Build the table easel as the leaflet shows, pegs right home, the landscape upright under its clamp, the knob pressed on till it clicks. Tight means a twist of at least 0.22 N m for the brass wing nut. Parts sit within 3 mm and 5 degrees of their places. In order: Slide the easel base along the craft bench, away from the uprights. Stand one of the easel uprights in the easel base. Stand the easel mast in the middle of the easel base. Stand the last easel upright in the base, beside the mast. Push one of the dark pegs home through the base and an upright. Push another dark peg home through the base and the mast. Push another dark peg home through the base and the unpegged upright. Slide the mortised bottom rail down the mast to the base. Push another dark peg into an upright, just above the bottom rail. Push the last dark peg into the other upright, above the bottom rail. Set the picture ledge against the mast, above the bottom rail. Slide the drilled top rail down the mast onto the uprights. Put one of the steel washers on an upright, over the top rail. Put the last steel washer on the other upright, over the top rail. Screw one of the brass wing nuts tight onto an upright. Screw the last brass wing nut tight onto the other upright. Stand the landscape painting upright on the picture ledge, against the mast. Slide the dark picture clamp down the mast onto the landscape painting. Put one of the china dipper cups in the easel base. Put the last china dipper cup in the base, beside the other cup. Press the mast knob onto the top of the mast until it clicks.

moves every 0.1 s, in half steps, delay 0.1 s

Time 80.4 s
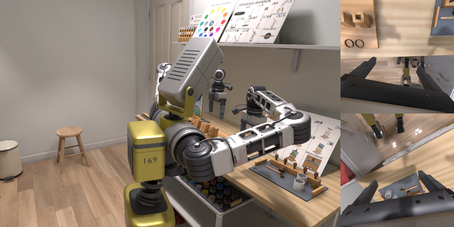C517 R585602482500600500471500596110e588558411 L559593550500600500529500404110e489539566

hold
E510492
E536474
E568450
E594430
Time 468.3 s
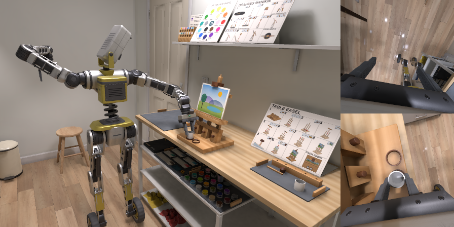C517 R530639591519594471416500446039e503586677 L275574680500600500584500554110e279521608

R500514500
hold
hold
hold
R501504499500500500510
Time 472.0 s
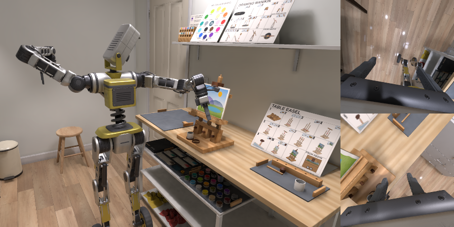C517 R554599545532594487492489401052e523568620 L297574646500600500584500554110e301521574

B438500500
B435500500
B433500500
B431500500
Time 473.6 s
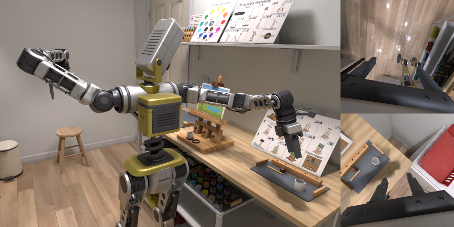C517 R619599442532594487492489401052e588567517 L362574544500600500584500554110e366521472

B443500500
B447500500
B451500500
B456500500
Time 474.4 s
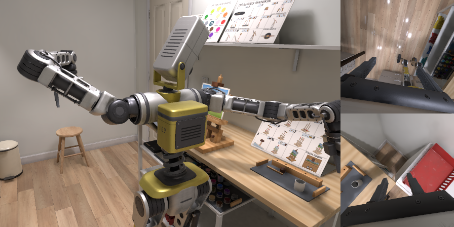C517 R640599408532594487492489401052e610567484 L383574510500600500584500554110e387521438

B481500500
B487500500
B493500500
hold
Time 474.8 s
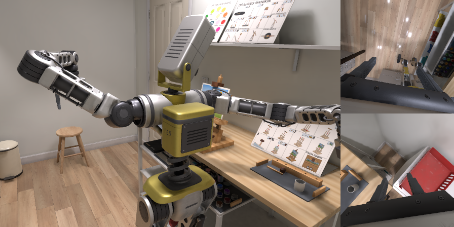C517 R643599403532594487492489401052e613567478 L386574505500600500584500554110e390521433

hold
hold
hold
hold
R502502513499476501500e501494501
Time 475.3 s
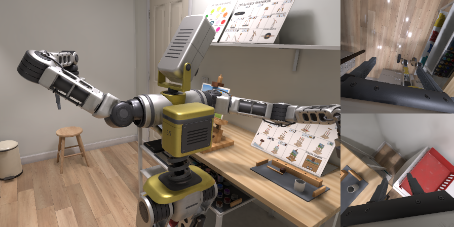C517 R643599403532594487492489401052e613567478 L386574505500600500584500554110e390521433

R506510529496452502500e505494515
R506528559494440503500e513510539
R507548590497436503500e518526560
R508560607499446501500e519532583
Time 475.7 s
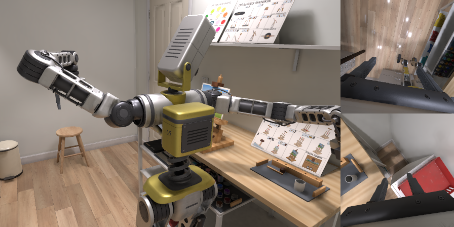C517 R644603413534594496527486405052e615569486 L386574505500600500584500554110e390521433

R504564614501460501500e517526591
R500566616506474503500
R494568616509484502500
R491568616509492502500
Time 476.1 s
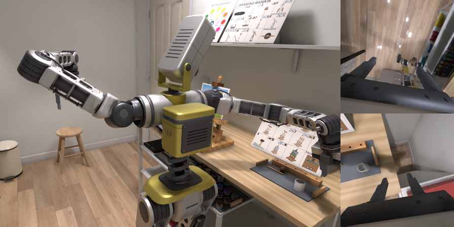C517 R645617438533594507552488416052e618574508 L386574505500600500584500554110e391521433

R488566614510498504500
R486560604512500505500
R487556591512502505500
R491546570509504505500
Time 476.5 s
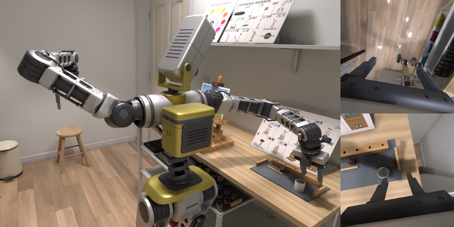C517 R642631462531594515554496416052e616573526 L386574505500600500584500554110e391521433

R492534547506502503500
R495518523
R499506507501500501500
hold
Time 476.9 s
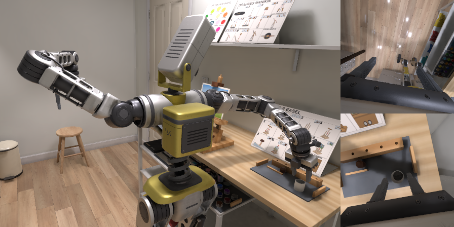C517 R641637470529594518553499415052e614572531 L386574505500600500584500554110e391521433

hold
R501516499
R500532500500502500500
R500538500
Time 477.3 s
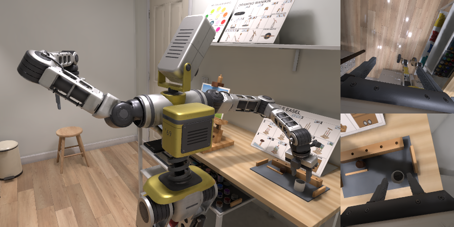C517 R641640470529594518553500415052e614573530 L386574505500600500584500554110e391521433

R500534500
R500526500
R500514500
R500506500
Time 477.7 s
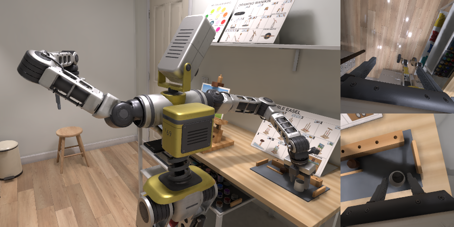C517 R641646470529594518552500415052e615574529 L386574505500600500584500554110e391521433

hold
hold
R500500500500500500483
hold
hold
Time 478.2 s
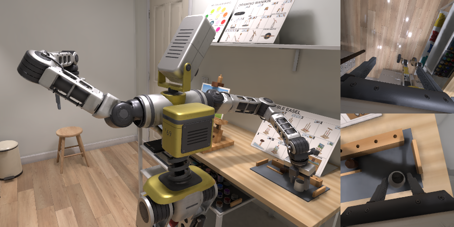C517 R641647470529594518552500415039e614575529 L386574505500600500584500554110e391521433

hold
hold
R500500500500500500495
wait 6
R499484501
R499466499
R501442482
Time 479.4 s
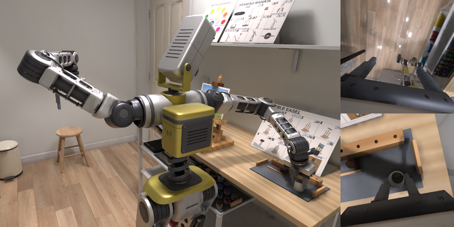C517 R641644471529594518552500415038e614573530 L386574505500600500584500554110e391521433

R504428463
R505428435501502499500
R507436412501504499500
R508444399501508499500
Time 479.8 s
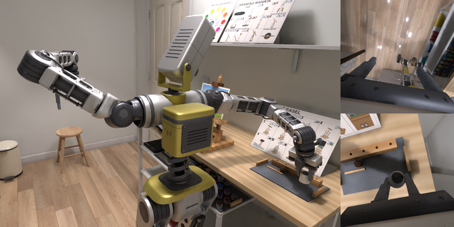C517 R642630460530594518551500414038e617574519 L386574505500600500584500554110e390521433

R506452395501510499500
R505458394503512497500
R503462392503514497500
R499468388501518496500
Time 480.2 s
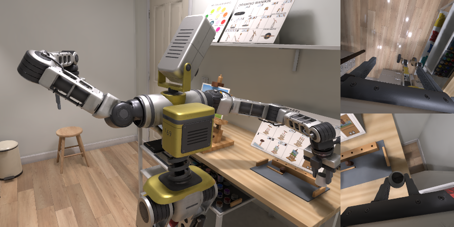C517 R643619437532593517544501410038e617574496 L386574505500600500584500554110e390521433

R495474390500522497500e480476403
R489486409500526497500
R484498434499526499500
R488504465499518499500
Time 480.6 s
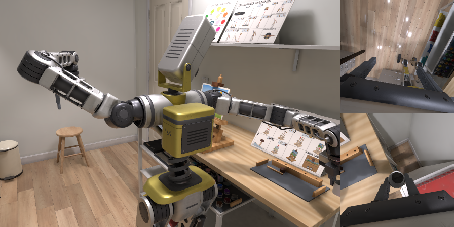C517 R641615415536593512528502404038e613571479 L386574505500600500584500554110e391521433

hold
hold
hold
hold
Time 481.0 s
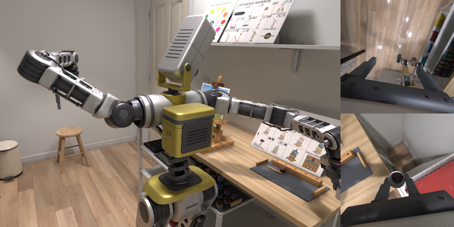C517 R640615412537593510523501403038e613571478 L386574505500600500584500554110e391521433

B501500500
B504500500
R500500500 B509500500
B516500500
B523500500
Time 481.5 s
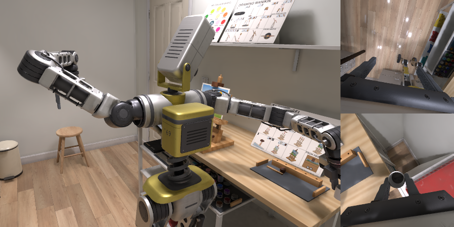C517 R639615414536593510523501403038e611571482 L385574507500600500584500554110e388521436

B529500500
B534500500
B540500501
B546500501
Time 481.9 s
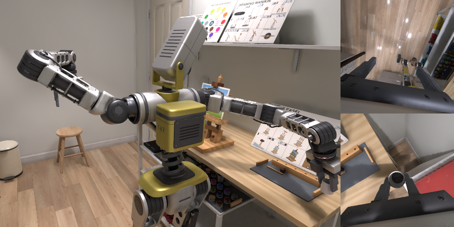C517 R632615426536593510523501403038e603571494 L378574519500600500584500554110e381521449

B551500500
B555500500
B559500500
B563500501
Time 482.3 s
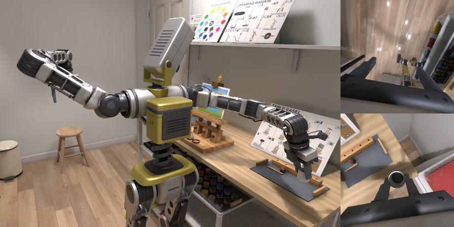C517 R619615446537593510523501403038e590571515 L365574538500600500584500554110e368521469

B566500501
B568500501
B569500500
B571500500
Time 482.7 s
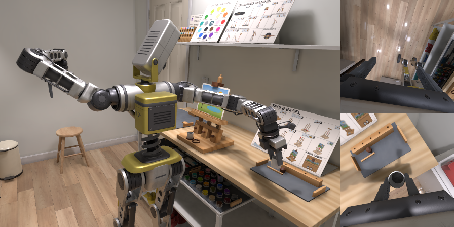C517 R604615471537593510524501403038e574571540 L349574563500600500584500554110e352521494

B572500500
B572500501
B571500501
B570500501
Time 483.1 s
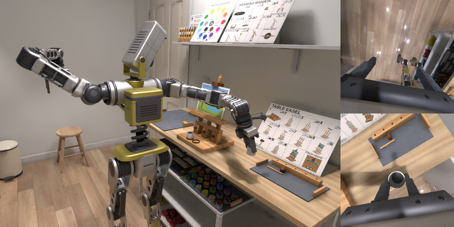C517 R586615498537593510524501403038e556571567 L332574589500600500584500554110e335521520

B568500500
B566500500
B563500500
B560500501
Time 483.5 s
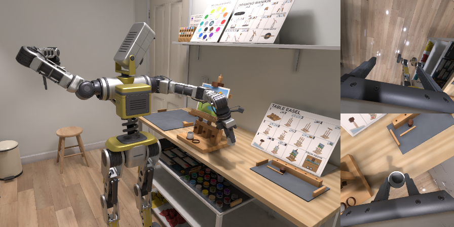C517 R570615523537593510524501403038e541571592 L316574614500600500584500554110e319521545

B556500501
B551500500
B546500500
B541500500
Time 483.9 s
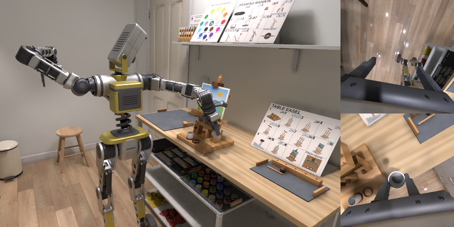C517 R557615543537593510524501403038e528571611 L303574634500600500584500554110e306521564

B536500500
B530500500
B523500501
B517500501
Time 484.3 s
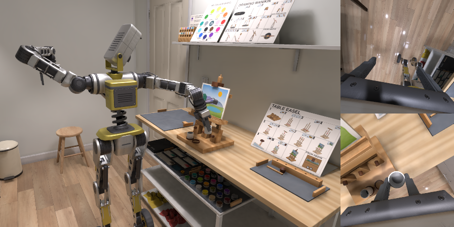C517 R549615556537593510524501403038e521571623 L295574647500600500584500554110e299521575

B510500500
hold
hold
hold
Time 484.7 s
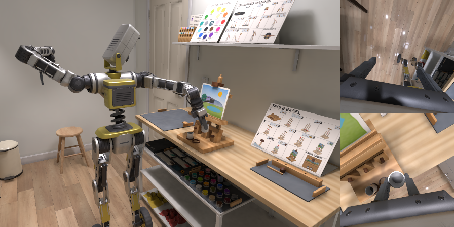C517 R547615559537593510524501403038e519571625 L293574650500600500584500554110e298521578

hold
hold
R488514510500510500500
R473530524499520501500
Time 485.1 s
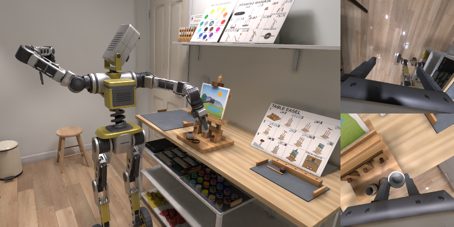C517 R547615559537593510523501403038e520572626 L293574650500600500584500554110e298521578

R468540544499520501500
R468542558499518504500
R471546563499514504500
R478548559500510503500
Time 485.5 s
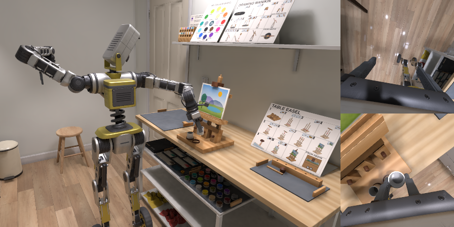C517 R540624569536593503508500400038e523576642 L293574650500600500584500554110e298521578

R487544543500506503500
R497534527
R500520511
R500506503
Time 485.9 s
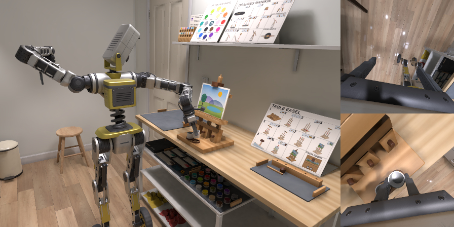C517 R538633578535594502505500400038e524577649 L293574650500600500584500554110e298521578

hold
hold
R500512500500502500500
R500524500
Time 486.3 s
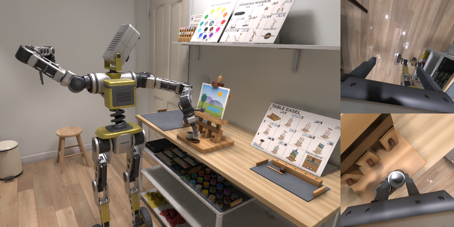C517 R538634578535594501504500400038e524578649 L293574650500600500584500554110e298521578

R500524500501502501500
R500518500
R500516500500500500500
R500514500
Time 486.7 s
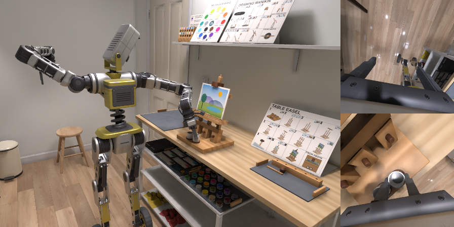C517 R538639578535594502504501400038e523579649 L293574650500600500584500554110e298521578

R500510500
R500508500
hold
hold
hold
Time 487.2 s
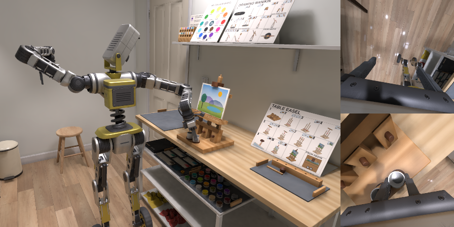C517 R538640578535594502504500400038e523580649 L293574650500600500584500554110e298521578

R500500500
hold
hold
hold
R500500500500500500511
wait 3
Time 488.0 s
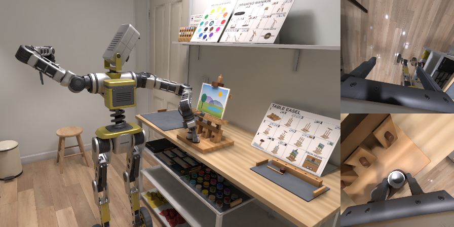C517 R538640578535594502504500400049e523580649 L293574650500600500584500554110e298521578

R500496500
R500482500
R501462496
R501438490
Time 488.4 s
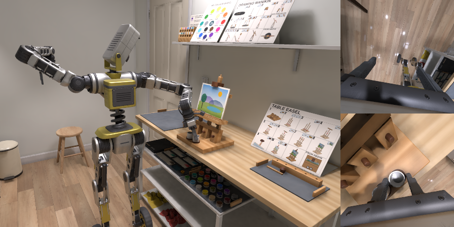C517 R538636578535594502504500400049e524578648 L293574650500600500584500554110e298521578

R503426473500498500500
R511430442500492497500
R521446421500486494491
R534464425498478490500
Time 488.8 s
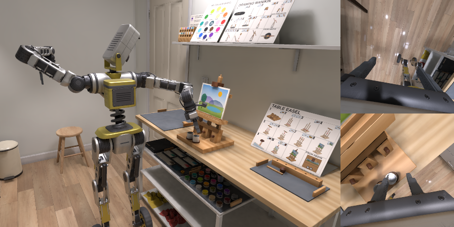C517 R541621566536593503509500400040e523574637 L293574650500600500584500554110e298521578

R545482446498472487500
R554498474501472484500
R551506495502478486500
R528504502501488493500
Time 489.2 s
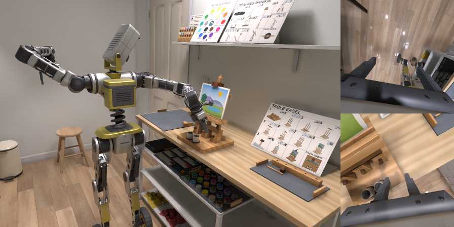C517 R551620559543589512528499404040e519573625 L293574650500600500584500554110e298521578

R509502503
hold
hold
R500500500
hold
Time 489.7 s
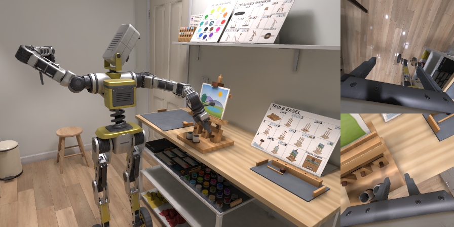C517 R552620560544589512530499405040e519573624 L293574650500600500584500554110e298521578

B496500500
B489500500
B480500500
B470500499
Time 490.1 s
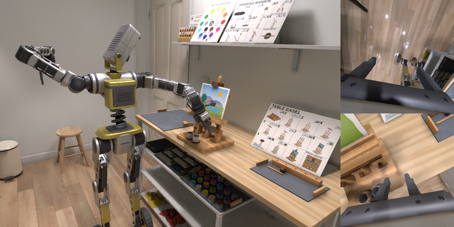C517 R554620556544589512530498405040e521573621 L295574646500600500584500554110e300521574

B461500499
B454500499
B448500499
B442500499
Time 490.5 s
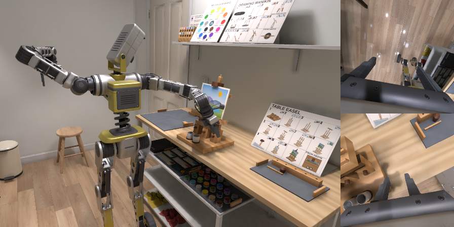C517 R565620539544589512529498404040e532573604 L306574630500600500584500554110e311521558

B437500499
B434500499
B433500498
B432500498
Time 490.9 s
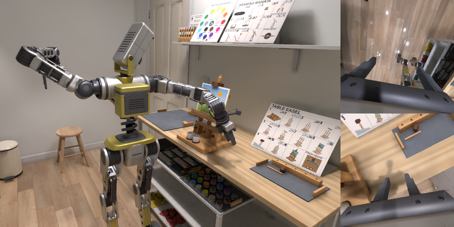C517 R580620514544589512529499404040e548573579 L322574606500600500584500554110e326521534

B433500499
B435500499
B438500499
B442500499
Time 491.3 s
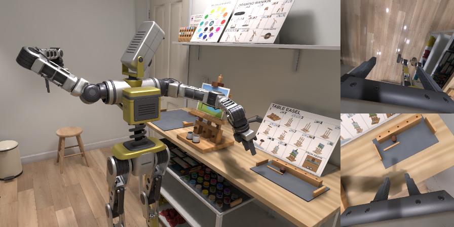C517 R595620489544589512529499404040e563573554 L337574582500600500584500553110e341521510

B447500499
B454501499
B462501499
B470500499
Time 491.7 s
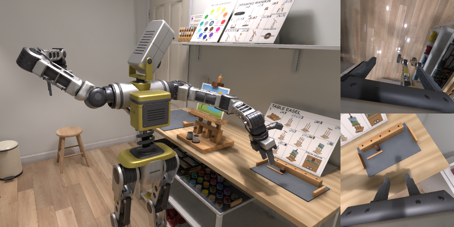C517 R606620471544589512528499404040e574573536 L349574564500600500585500553110e352521493

B479499499
B488500500
hold
hold
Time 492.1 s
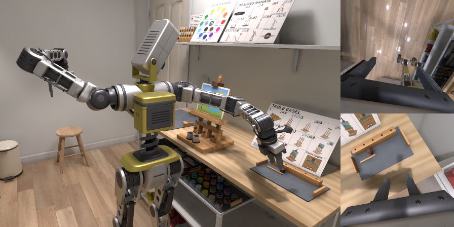C517 R610620465544589512528499404040e577573531 L352574559500600500585500553110e355521487

hold
hold
hold
hold
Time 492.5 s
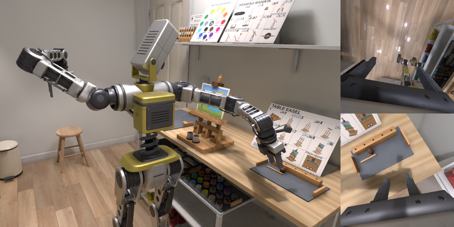C517 R609620466544589512528499404040e577573531 L352574560500600500585500553110e355521488

hold
R532510524502490491500
R565520550506480484500
R579526577509476481500
R579530592509478481500
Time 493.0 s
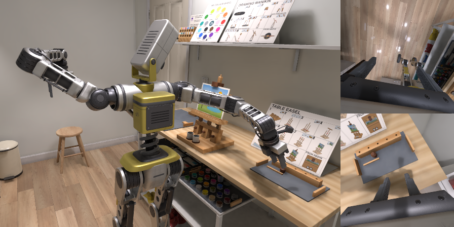C517 R618622473549585519537499407040e579574535 L352574560500600500585500553110e355521488

R575536605510482480500
R569538605510484482500
R558542598511488485500
R545546581509490487500
